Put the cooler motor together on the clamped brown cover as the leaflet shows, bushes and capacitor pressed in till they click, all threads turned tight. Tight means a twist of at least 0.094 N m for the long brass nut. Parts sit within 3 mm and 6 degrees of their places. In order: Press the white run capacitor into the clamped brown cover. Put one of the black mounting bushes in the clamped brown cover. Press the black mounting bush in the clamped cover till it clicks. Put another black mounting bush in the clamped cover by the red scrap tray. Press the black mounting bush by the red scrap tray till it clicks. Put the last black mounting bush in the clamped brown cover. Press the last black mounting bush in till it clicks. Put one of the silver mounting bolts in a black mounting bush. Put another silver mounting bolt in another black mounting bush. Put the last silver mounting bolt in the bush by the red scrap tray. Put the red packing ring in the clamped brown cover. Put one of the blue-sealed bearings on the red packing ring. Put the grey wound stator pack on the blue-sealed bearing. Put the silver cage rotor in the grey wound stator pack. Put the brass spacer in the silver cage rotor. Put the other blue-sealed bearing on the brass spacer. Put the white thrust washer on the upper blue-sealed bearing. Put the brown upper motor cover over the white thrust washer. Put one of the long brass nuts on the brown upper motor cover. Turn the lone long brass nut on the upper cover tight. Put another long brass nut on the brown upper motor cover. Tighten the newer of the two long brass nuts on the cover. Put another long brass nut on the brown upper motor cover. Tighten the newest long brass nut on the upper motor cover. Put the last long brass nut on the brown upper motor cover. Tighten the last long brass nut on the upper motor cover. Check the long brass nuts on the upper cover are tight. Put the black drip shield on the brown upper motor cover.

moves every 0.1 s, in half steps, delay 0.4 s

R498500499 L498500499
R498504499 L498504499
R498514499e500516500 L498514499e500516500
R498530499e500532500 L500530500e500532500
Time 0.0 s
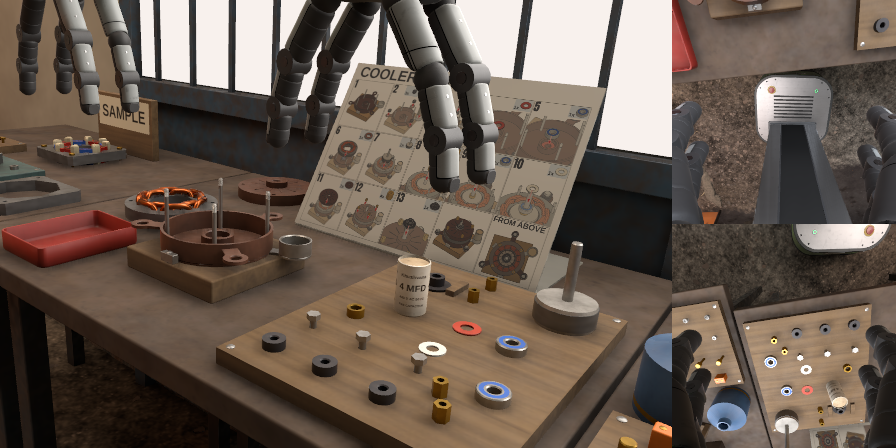C517 R506518354500600500431500572126t518426647i518574647m482574647r482426647e441478319 L438518406500600500569500428126t518574647i518426647m482426647r482574647e365473388

R498544499e500542500 L500544500e500542500
R500550500e498546499 L498550499e498546499
R500550500e498548499 L498550499e498548499
R498546499e500548500 L498548499e500548500
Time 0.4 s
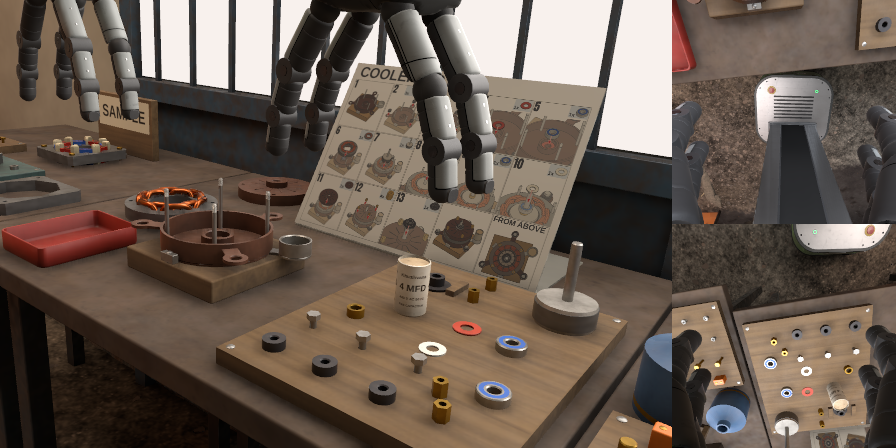C517 R506522354500600500431500572126t518426647i518574647m482574647r482426647e441482319 L438522406500600500569500428126t518574647i518426647m482426647r482574647e365476388

R498542499e500546500 L498542499e500546500
R499544497e500546500 L498542499e500544500
R499544497e500544500 L498544499e500544500
R498540499e500542500 L498542499e500544500
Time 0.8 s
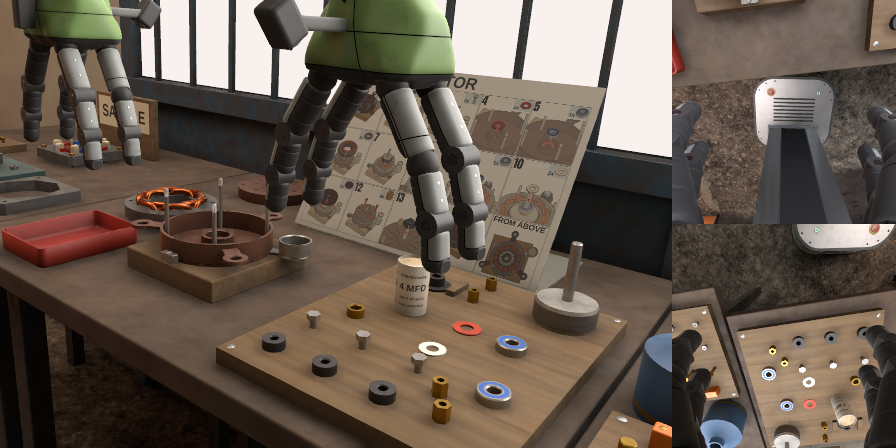C517 R506533354500600500431500572126t518426647i518574647m482574647r482426647e441492319 L438533406500600500569500428126t518574647i518426647m482426647r482574647e365487388

R498530499e502536501 L500532500e502538501
R498516499e502524501 L500516500e502524501
Re500510500
hold
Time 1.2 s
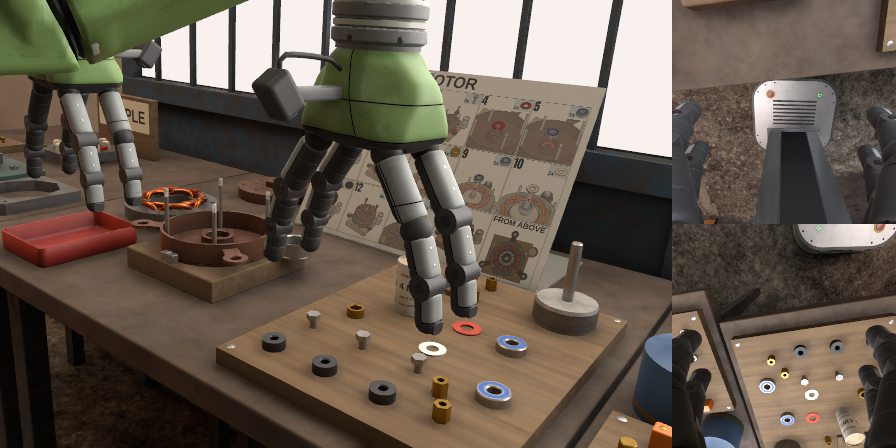C517 R506541354500600500431500572126t518426647i518574647m482574647r482426647e441499319 L438541406500600500569500428126t518574647i518426647m482426647r482574647e365494388

hold
hold
R505500521500506500500t500503500i500497500m500497500r500503500 L498502523500496500500
R513502543500512500500t500509500i500491500m500491500r500509500 L497502550500492500500
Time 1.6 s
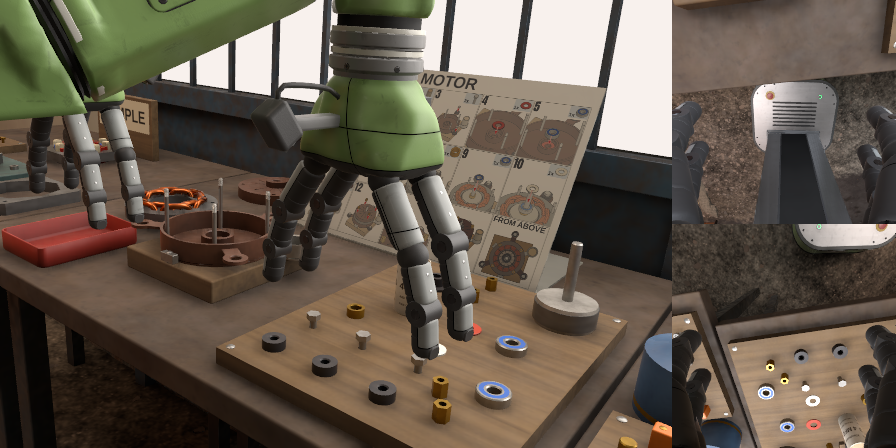C517 R506544354500600500431500572126t518426647i518574647m482574647r482426647e441505319 L438544406500600500569500428126t518574647i518426647m482426647r482574647e365499388

R517502555500516500500t500512500i500489500m500489500r500512500 L497502582500488500500
R517500559500516500500t500510500i500489500m500489500r500511500 L497504605500486500500
R517500559501516498500t500507500i500489500m500489500r500510500 L494504619500484500500
R517500561503518499500t500505500i500489500m500489500r500511500 L491502622503484499500
R516500558502518501500t500505500i500489500m500489500r500511500 L487500621504484499500
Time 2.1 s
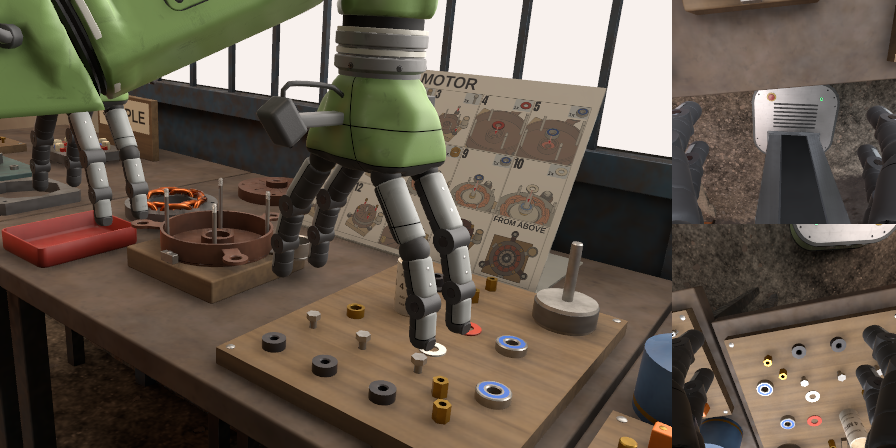C517 R507544358500600500434500575123t518430647i518569647m482569647r482431647e444504321 L438544411500600500571500430126t518574647i518426647m482426647r482574647e366499388

R516500558500518500500t500506500i500489500m500489500r500511500 L484500619502482501500
R516500558501518498500t500507500i500489500m500489500r500511500 L474500618502482501500
R516500558503516499500t500508500i500489500m500489500r500511500 L466500615504484499500
R516498558503516499500t500509500i500489500m500489500r500511500 L462498616504484499500
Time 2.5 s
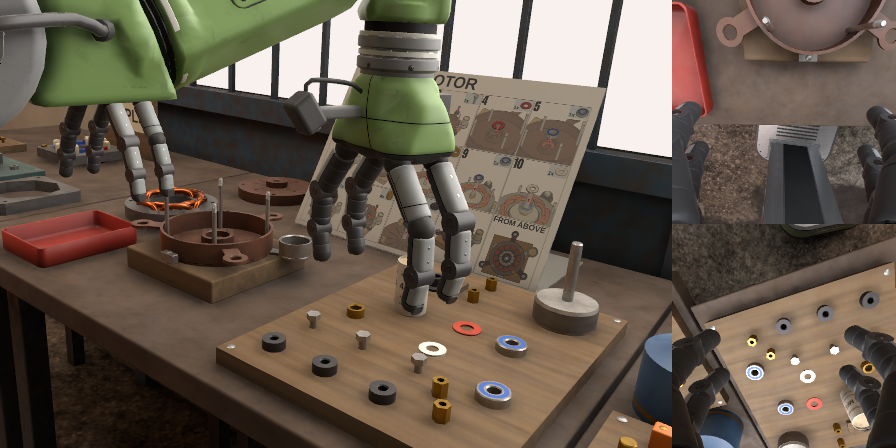C517 R512545373500600500446500584094t518443647i518553647m482553647r482447647e454502329 L436545438500600499580499439126t518574647i518426647m482426647r482574647e377499394

R516498557501518498500t500509500i500489500m500489500r500511500 L460498615502482501500
R517498559501518498500t500509500i500495500m500495500r500505500 L460498615502482501500
R517500559503516499500t500510500i500495500m500495500r500505500 L460498613504484501500
R517500559503516499500t500504499i500498499m500498499r500502499 L463498612504484501500
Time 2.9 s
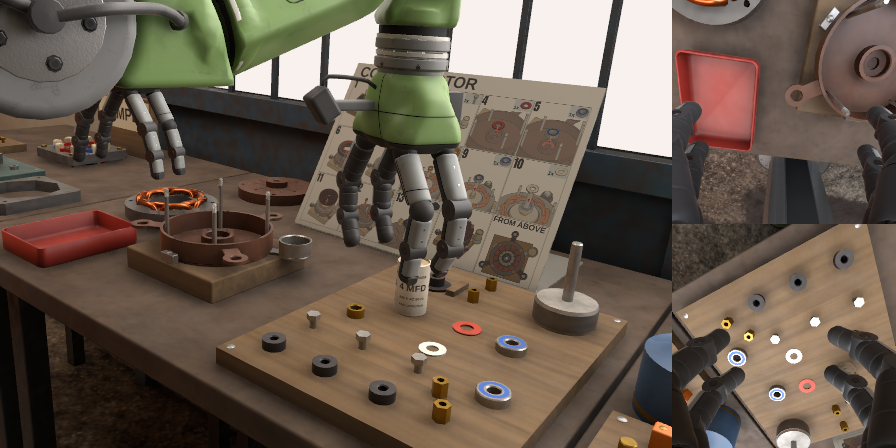C517 R515545384500600499456500590075t518451647i518541647m482541647r482459647e459500335 L432546460500600499586499449126t518574647i518426647m482426647r482574647e383498403

R516500558502518501500t500508498i500485496m500485496r500515496 L465496606503484499500
R516498558500518500500t500503500i500499500m500499500r500501500 L470496585503488499500
R516498557501516498500t500504501 L480496557504492499500
R516498550503516499500t500502501 L490496528
